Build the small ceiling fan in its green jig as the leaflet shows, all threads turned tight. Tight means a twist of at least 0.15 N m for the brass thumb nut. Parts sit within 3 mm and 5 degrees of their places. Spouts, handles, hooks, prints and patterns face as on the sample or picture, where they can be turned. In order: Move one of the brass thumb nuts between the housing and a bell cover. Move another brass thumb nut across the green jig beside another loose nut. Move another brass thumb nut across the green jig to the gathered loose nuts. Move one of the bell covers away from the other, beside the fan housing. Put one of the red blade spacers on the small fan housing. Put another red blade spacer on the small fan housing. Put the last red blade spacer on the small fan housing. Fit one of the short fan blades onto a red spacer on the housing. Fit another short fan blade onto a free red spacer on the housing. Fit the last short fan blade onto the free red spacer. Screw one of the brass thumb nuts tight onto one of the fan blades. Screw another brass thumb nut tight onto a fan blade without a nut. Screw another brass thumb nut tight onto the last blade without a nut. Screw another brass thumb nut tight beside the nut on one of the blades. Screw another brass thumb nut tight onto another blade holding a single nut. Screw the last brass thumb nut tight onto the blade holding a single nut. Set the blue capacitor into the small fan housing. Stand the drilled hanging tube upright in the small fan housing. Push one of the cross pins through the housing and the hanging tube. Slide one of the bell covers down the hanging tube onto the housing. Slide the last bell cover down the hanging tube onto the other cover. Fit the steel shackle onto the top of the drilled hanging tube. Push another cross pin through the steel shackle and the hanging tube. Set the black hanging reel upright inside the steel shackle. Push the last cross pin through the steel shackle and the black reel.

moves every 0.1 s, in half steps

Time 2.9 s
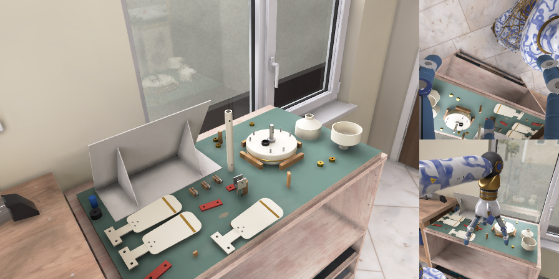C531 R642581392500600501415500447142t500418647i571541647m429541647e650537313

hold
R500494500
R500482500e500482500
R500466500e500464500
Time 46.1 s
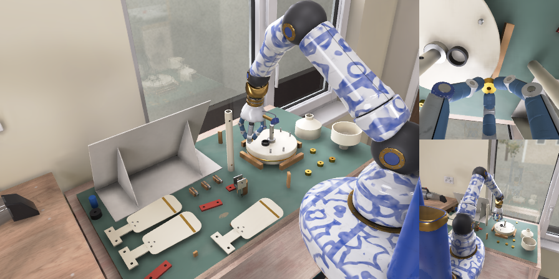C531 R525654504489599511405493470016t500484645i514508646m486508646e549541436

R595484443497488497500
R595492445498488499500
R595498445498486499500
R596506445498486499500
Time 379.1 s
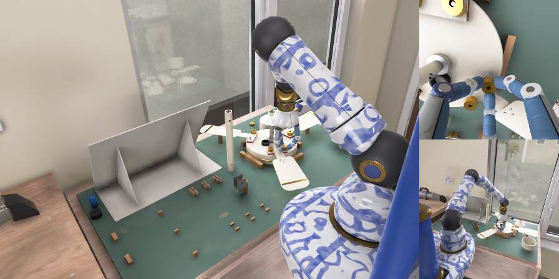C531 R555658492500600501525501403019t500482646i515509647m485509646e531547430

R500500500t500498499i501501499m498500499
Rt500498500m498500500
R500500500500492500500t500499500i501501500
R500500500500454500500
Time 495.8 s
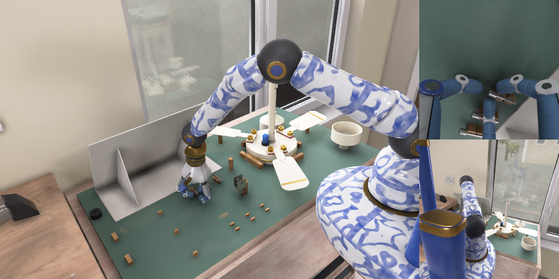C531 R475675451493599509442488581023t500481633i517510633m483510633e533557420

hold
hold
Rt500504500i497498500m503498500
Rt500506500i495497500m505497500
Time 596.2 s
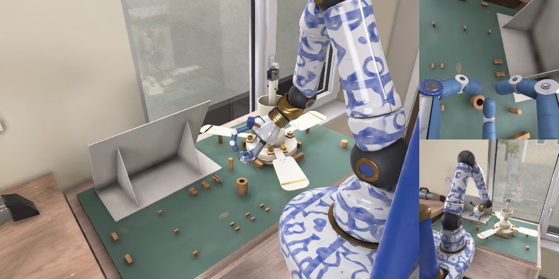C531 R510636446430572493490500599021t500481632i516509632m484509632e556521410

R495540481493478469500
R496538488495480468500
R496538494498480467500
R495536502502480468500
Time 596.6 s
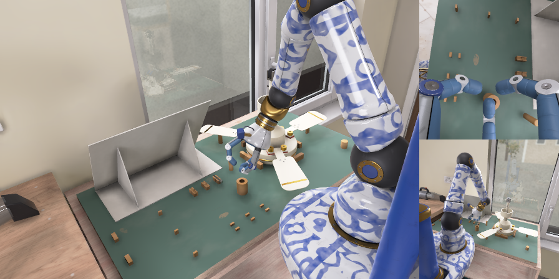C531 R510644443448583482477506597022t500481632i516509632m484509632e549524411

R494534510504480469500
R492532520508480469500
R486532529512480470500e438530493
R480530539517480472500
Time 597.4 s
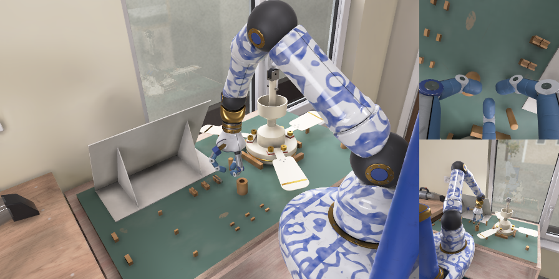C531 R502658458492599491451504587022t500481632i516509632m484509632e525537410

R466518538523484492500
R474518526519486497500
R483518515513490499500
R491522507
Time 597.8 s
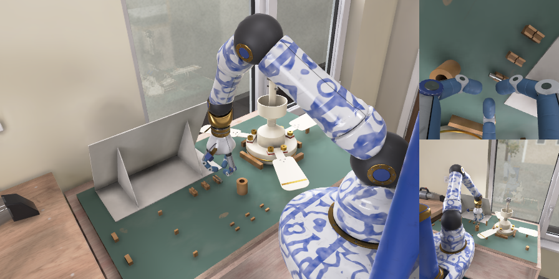C531 R497662465497600504442495581022t500481632i516509632m484509632e519542409

R497524501
R500516500502500501500
hold
hold
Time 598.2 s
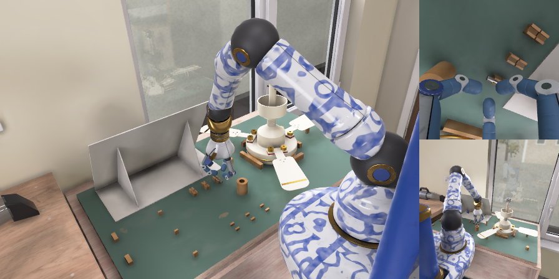C531 R496665465496600505442494581022t500481632i516509632m484509632e518543409

R502498501
hold
hold
hold
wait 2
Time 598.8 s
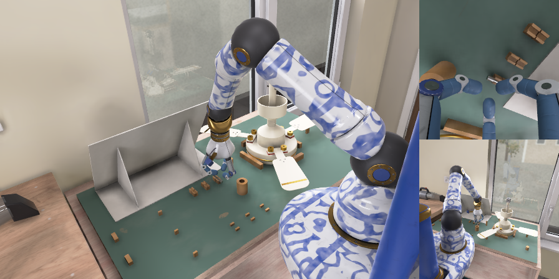C531 R496665465496600505442494581022t500481632i516509632m484509632e518543409

R500514500
R500528500
R499536502
R499536502
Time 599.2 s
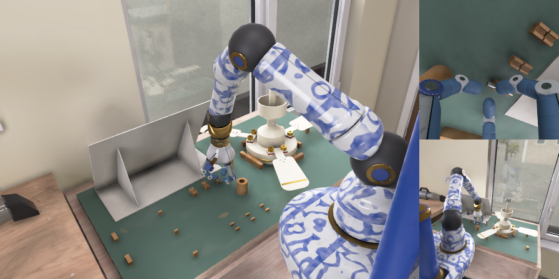C531 R496671465497600505442494581022t500481632i516509632m484509632e517546412

R502532501
R501522498
R501510498
R500502500500502500500
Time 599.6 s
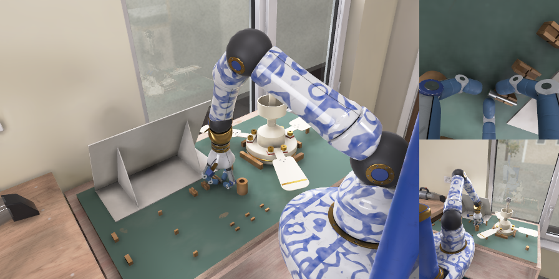C531 R496675465497600505442494581022t500481632i516509632m484509632e516549414

hold
Rt500505500i496498500m504498500
hold
Rt500505500m504498500
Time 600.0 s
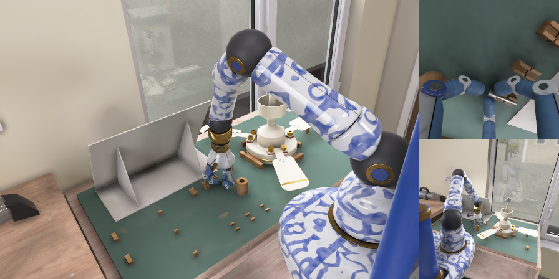C531 R496675465497600505442494581016t500484632i514508632m486508633e516549414

Rt500504500i496498500m504498500
Rt500504500i496498500m504498500
Rt500504500i496498500m505497500
Rt500504500i496498500m505498500
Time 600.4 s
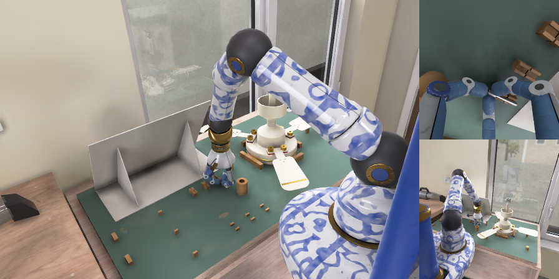C531 R496675465497600505442494581007t500490632i511506633m489505633e516549414

Rt500504500i500501500m500500499
Rt500499500i499500499m502500499
Rt500501498i496498497m505498496
Rt500503497i492496495m508496495
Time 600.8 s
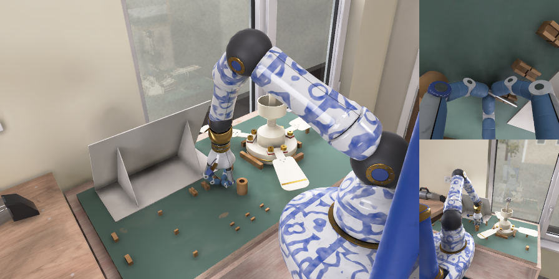C531 R496675465497600505442494581006t500490632i511505632m490505633e516549414

Rt500505496i491496494m509496494
Rt500504498
Ri492497495
hold
hold
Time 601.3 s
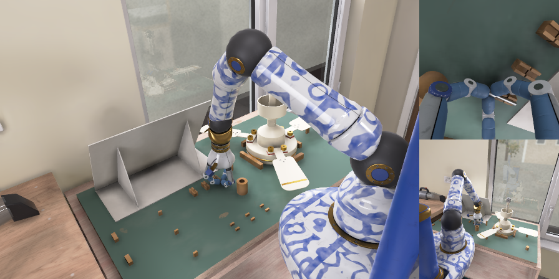C531 R496675465497600505442494581005t500492631i511505632m490504632e516549414

R502484501i491497495e499494491
R506466502e505482483
R515450506
R530440512500498500500
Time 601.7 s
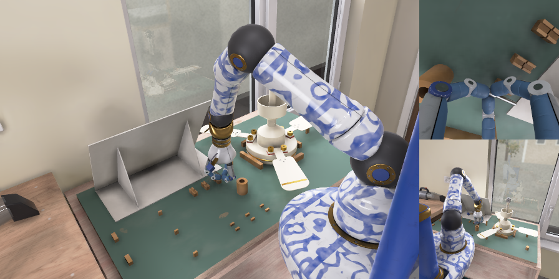C531 R498669466496600505442494581005t500492631i511505633m490504633e517546411

R547430518
R558426521
R565422526
R569422527500498500500
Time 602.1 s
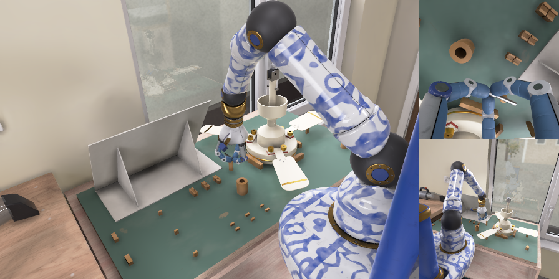C531 R507655469496600505442493581005t500492631i511505633m490504633e527535409

R571422528
R569424527
R569426527i491497494m509498495
R571426528
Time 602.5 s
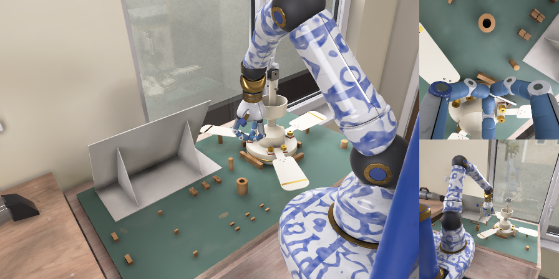C531 R524637476496600506441493580005t500492631i511505633m490504633e539526408

R571426528501498498500e539476489
R571424528
R570426530
R569428532500500500500
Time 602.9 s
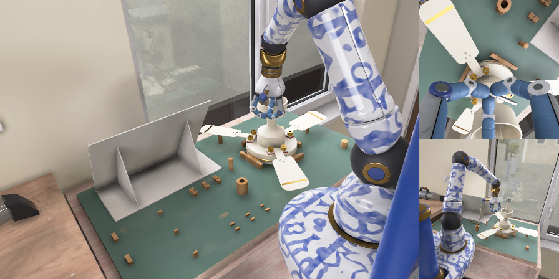C531 R540621482496600506440493580004t500492631i511505633m490504633e548521406

R565428530
R562432529
R554440528
R547446529500498500500
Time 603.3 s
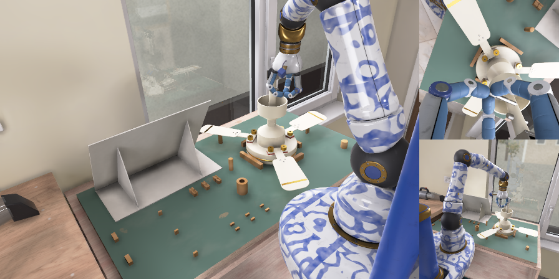C531 R553606488496600506440492580004t500492631i511505633m490504633e555520406

R534456528
R523466528
R511476526
R500488522
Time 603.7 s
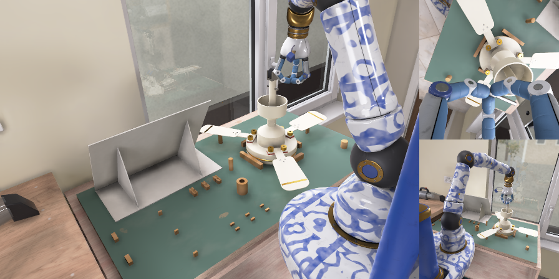C531 R559599493495600506439492579004t500492631i511505633m490504633e556521410

R497494512
hold
R500500500502500501500
Rt500502499i490498493m509498495
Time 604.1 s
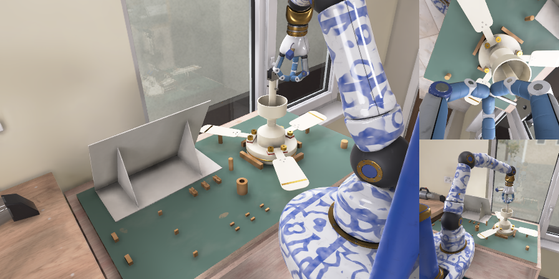C531 R558598495495600506439492579004t500492631i511505633m490504633e555521411

hold
hold
R497498503500498500500m509499495
R495498507
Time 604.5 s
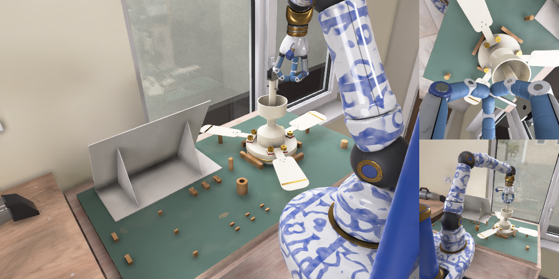C531 R558598495495600507439492579005t500492631i510505633m490504633e555521411

R494500509500496500500
R493500508i490497493
R493498508
R494498509502500501500
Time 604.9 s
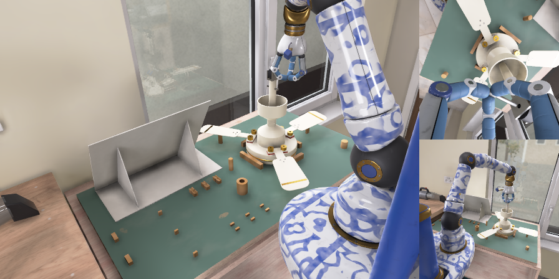C531 R557597497495600507438492578005t500492631i510505633m490505633e554522413

R494500509
R494500509
R494500509
R494500509
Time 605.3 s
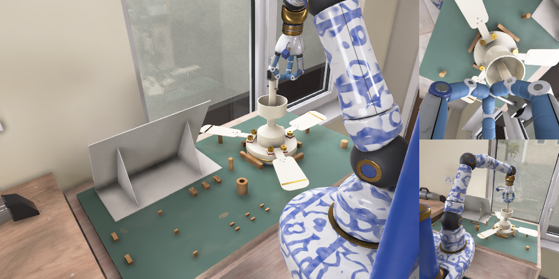C531 R555597499495600507438491578005t500492631i510505633m490505633e554523414

R493500508
R492500510
R492500510
R500500500t500502499
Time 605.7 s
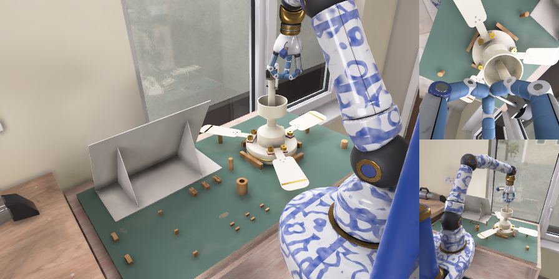C531 R554597501495600507438491578005t500491632i510505632m490504633e553524416

hold
hold
hold
hold
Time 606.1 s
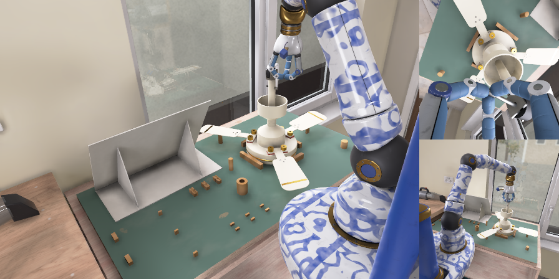C531 R554598500495600507438491578005t500491632i510505632m490504633e553524415

hold
hold
hold
hold
R504498495
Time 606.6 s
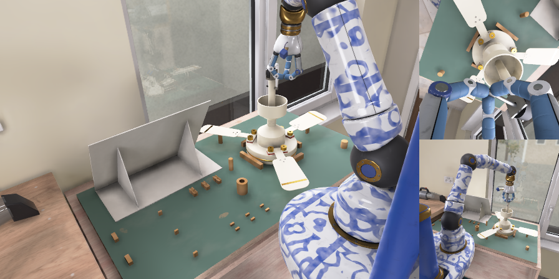C531 R554598500495600507438491578005t500491632i510505632m490504633e553524415

R509498488
R512500485
R513500484
R510500485
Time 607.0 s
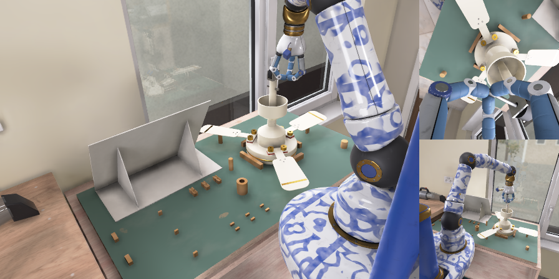C531 R556597498495600508438491578005t500491632i510505632m490504633e555522413

R510500487
Ri490497492
R503498499498500499500m509500496
R500500500
